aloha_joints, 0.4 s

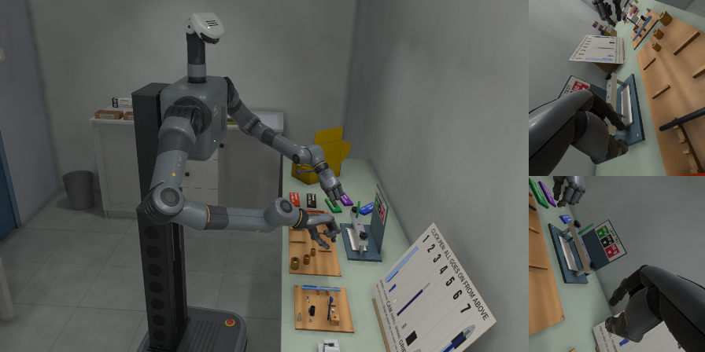R joints 0 62 -36 112 -7 -16 37, 555 -238 150, 53 -4 -85, 67 64 39, 8, tips 16 29 124, 25 63 125, 6 44 75, -13 40 67. L joints 15 49 -41 106 44 -34 -26, 574 160 93, 39 3 -92, -43 89 -15, 6, tips 16 -31 124, 25 -62 125, 6 -44 75, -13 -40 67. Torso joints 811. Base. Camera 489 -1420 897, -12 90 -41, 99 15 4
[0.260, 0.848, -0.709, 1.849, 0.776, -0.592, -0.454, 0.06, 0.016, -0.031, 0.124, 0.025, -0.062, 0.125, 0.006, -0.044, 0.075, -0.013, -0.040, 0.067, -0.004, 1.081, -0.628, 1.952, -0.124, -0.278, 0.650, 0.08, 0.016, 0.029, 0.124, 0.025, 0.063, 0.125, 0.006, 0.044, 0.075, -0.013, 0.040, 0.067, 0.811, 0.000, 0.000, 0.000]

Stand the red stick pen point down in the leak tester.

[0.372, 0.879, -0.743, 1.782, 0.995, -0.838, -0.404, 0.06, 0.016, -0.031, 0.124, 0.025, -0.062, 0.125, 0.006, -0.044, 0.075, -0.013, -0.040, 0.067, -0.004, 1.081, -0.628, 1.952, -0.124, -0.278, 0.650, 0.08, 0.016, 0.029, 0.123, 0.025, 0.063, 0.125, 0.006, 0.044, 0.075, -0.013, 0.040, 0.067, 0.811, 0.000, 0.000, 0.000]
